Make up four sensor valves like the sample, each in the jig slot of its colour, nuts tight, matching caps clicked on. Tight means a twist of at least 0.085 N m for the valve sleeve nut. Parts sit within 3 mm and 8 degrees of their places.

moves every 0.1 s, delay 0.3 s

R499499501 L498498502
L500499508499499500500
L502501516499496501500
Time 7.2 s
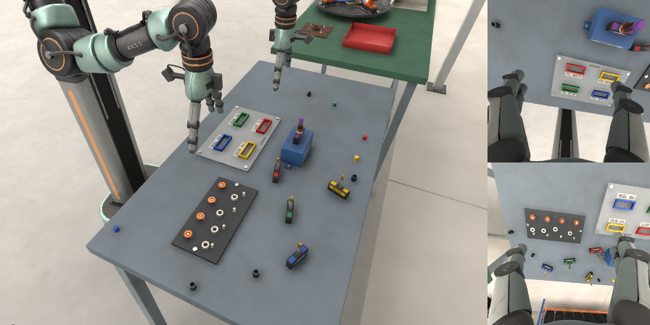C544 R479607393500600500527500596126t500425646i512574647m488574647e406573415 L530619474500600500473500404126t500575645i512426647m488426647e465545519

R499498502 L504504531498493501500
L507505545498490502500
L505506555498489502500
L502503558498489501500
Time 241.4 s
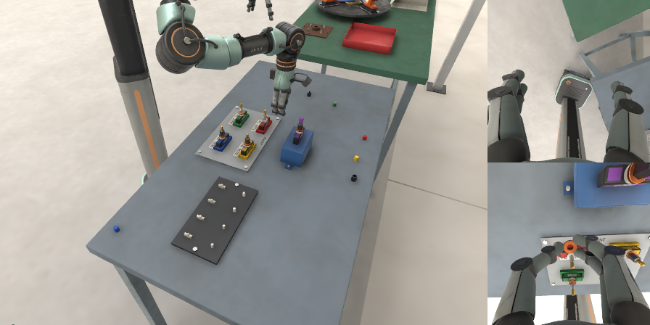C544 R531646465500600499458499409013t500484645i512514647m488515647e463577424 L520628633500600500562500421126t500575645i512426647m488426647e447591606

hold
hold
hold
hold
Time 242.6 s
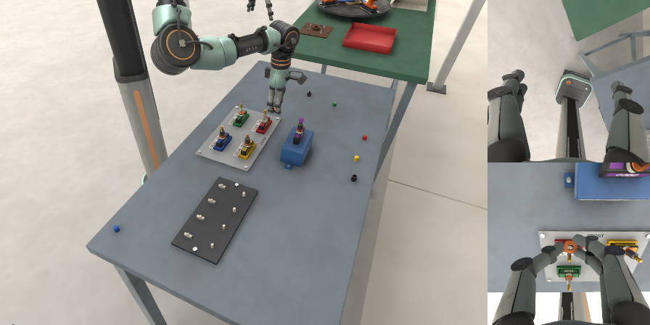C544 R526645467500600499465499406013t500484645i512514647m488515647e459578425 L520628632500600500562500421126t500575645i512426647m488426647e447591606

hold
hold
hold
hold
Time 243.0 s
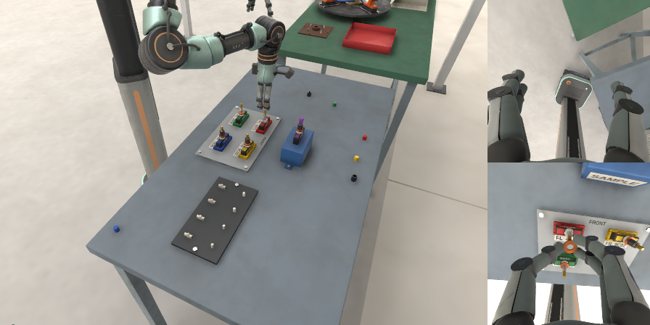C544 R518644470500600497475497403013t500484645i512514647m488515647e453579427 L519628632500600500562500421126t500575645i512426647m488426647e447591606

hold
R499505500498500500500
R500511500496500500500
R500514500496500499500
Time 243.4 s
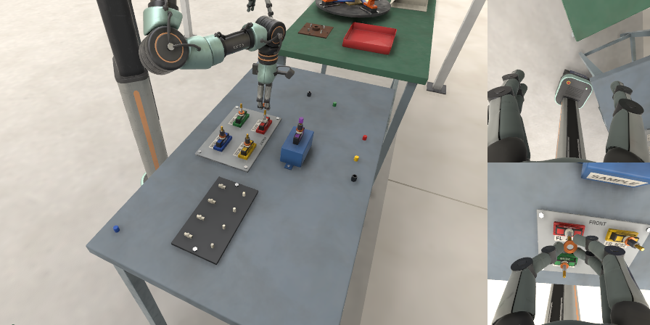C544 R518644470500600497475497403013t500484645i512514647m488515647e453579427 L520628632500600500562500421126t500575645i512426647m488426647e447591606

R499515500
R498516500
R499517500
R499515500
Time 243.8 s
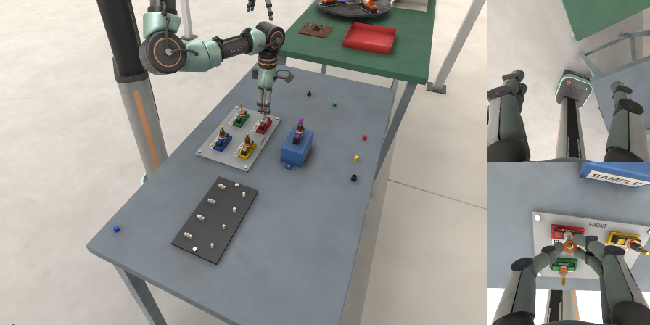C544 R519649470500600493475493403013t500484645i512514647m488515647e451584433 L520628632500600500562500421126t500575645i512426647m488426647e447591606

R499513500t500501499i500499499
R499507500t500501500i500499500m500499500
Rt500499500i500501500m500501500
Rt500498500i500502500m500502500
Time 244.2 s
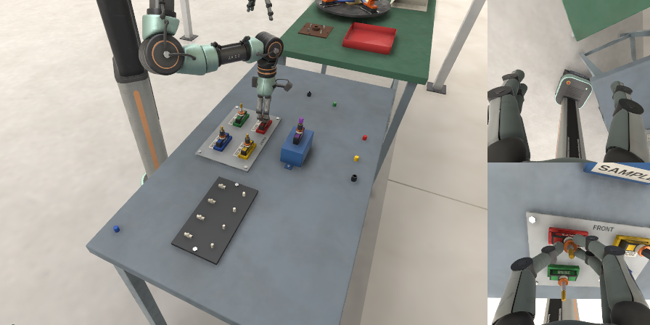C544 R518657470500600493475493403013t500484645i512514647m488515647e448587438 L519628632500600500562500421126t500575645i512426647m488426647e447591606

Rt500496500i500504500m500504500
Rt500496500i500504500m500504500
Rt500496500
Rt500497500i500502500
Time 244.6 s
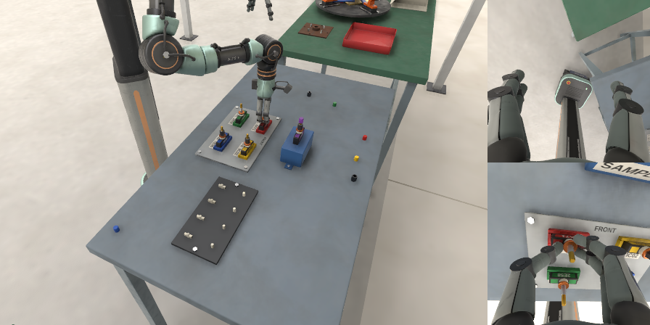C544 R518658470500600493475493403016t500483645i512516647m488516647e448587439 L519628632500600500562500421126t500575645i512426647m488426647e447591606

Rt500497500
hold
hold
hold
R499491500t500500501
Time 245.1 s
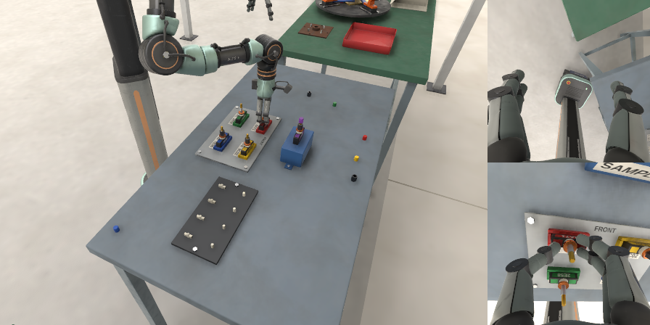C544 R518658470500600493475493403025t500478645i512520647m488520647e448587439 L519628632500600500562500421126t500575645i512426647m488426647e447591606

R500481501500499500500t500502501i500498500m500498500
R501471503500497500500t500501500i500497499m500497499
R504467506500494500500t500505498i500494498m500494498
R513476515501484501500t500502500i500499500m500498500
R522489525501474501500t500504499i500498499m500498499
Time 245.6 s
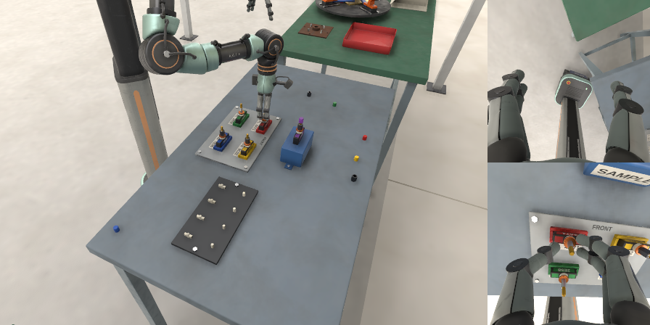C544 R519650471501600493477493403022t500479645i512518647m488518647e450585435 L519628632500600500562500421126t500575645i512426647m488426647e447591606

R529500533501465501500t500506498i500496499m500496499
R532508537501460500500t500499501i500502501m500502501
R533511539501457500500
R533511539501455501500m500504501
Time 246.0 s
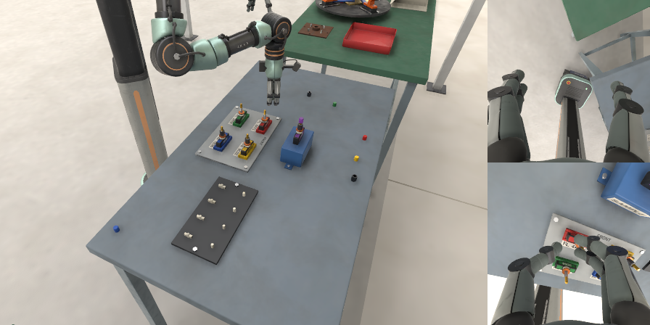C544 R528645480502600495513495401014t500483644i512515645m488515645e456592448 L519628632500600500562500421126t500575645i512426647m488426647e447591606

R534511539501452501500
R534511538501452501500
R534511538500451501500
R534510538500450500500
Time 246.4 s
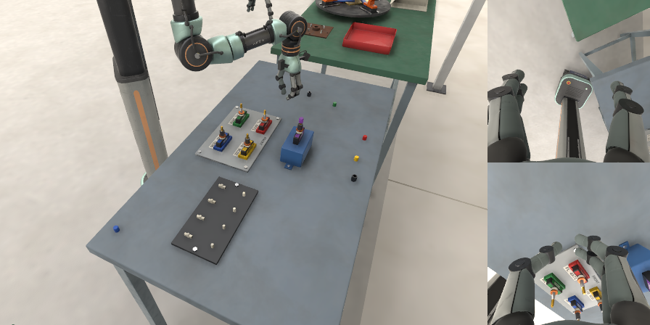C544 R541649496502600498565497424019t500481646i512517647m488517647e464597466 L520628632500600500562500421126t500575645i512426647m488426647e447591606

R531509536500452500500
R528509533500456501500
R522507526500464501500
R514503516500476500500
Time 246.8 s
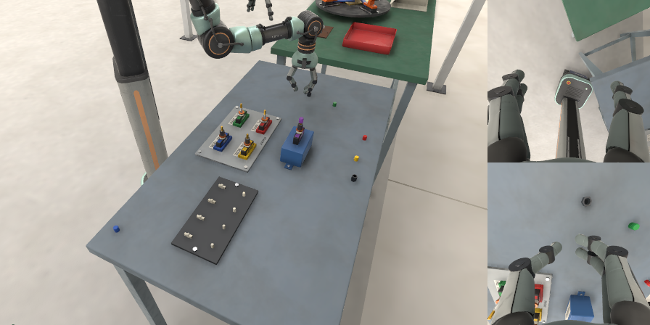C544 R558655514501600499600499496020t500481646i512518647m488518647e482594487 L520628632500600500562500421126t500575645i512426647m488426647e447591606

R507501508501487499500
hold
hold
R499499499500500500500
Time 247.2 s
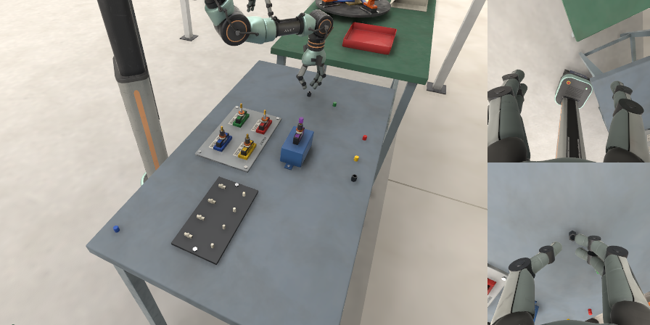C544 R565658523500600500594500535020t500481646i512518647m488518647e491589494 L520628632500600500562500421126t500575645i512426647m488426647e447591606

hold
hold
hold
hold
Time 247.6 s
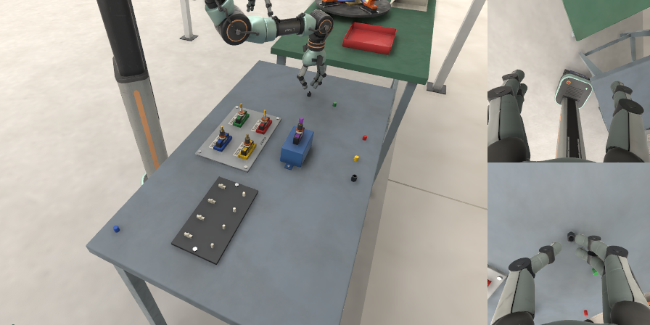C544 R565658523500600500593500536020t500481646i512518647m488518647e491589494 L519628632500600500562500421126t500575645i512426647m488426647e447591606

hold
hold
R499499498
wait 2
R499500500
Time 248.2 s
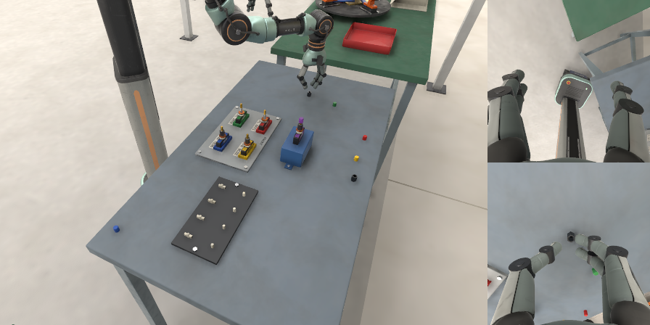C544 R565658523500600500593500536020t500481646i512518647m488518647e491589494 L519628632500600500562500421126t500575645i512426647m488426647e447591606

R499504500
R500510501500499500500
R500514501
R499515501t500505500i500496500m500496500
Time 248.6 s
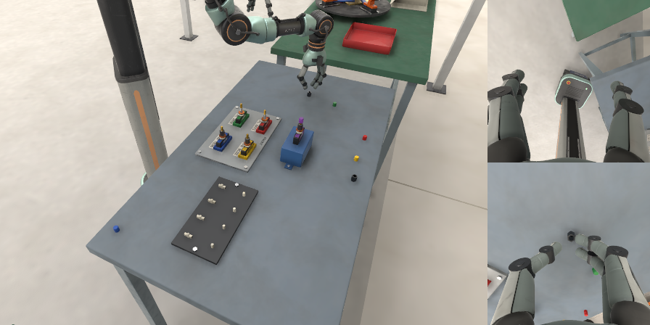C544 R565658523500600500593500536020t500481646i512518647m488518647e491589494 L519628632500600500562500421126t500575645i512426647m488426647e447591606

R499513501i500495500m500495500
R499509500t500506500i500495500m500495500
R499504499t500505500i500494500m500495500
R499501499t500505500i500495500m500495500
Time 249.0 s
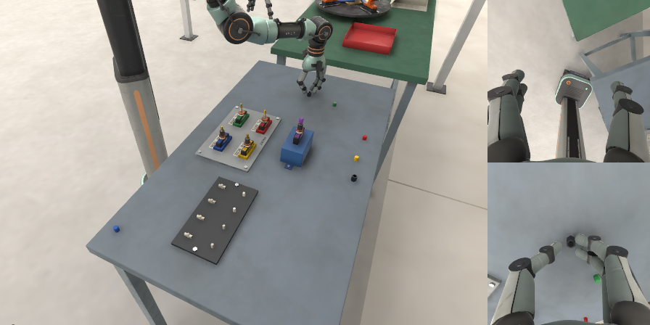C544 R565665523500600500593501536016t500483646i512516647m488516647e493588495 L520628632500600500562500421126t500575645i512426647m488426647e447591606

Rt500505500i500494500m500495500
Rt500500499i500494500m500499500
R499498499500499500500t500503499i500498499m500498499
R498492499500498500500t500506497i500496498m500496498
